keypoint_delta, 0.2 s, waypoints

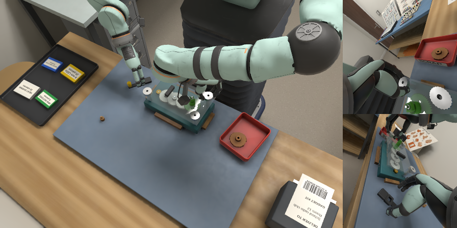R -175 678 545, 0 100 0, 32 0 -95, 55, tips 12 6 105, 18 73 106, 3 73 105. L 46 640 425, 0 100 0, -93 0 -37, 21, tips 13 -22 104, 18 -56 105, 3 -54 105. Base. Camera 1558, -8 86 50, 100 10 0

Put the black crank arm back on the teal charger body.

R500500500499500504502500496t500500500i500501499m500500500 L501499501498500490500501506t500501500i500499500m500499500 B500500500
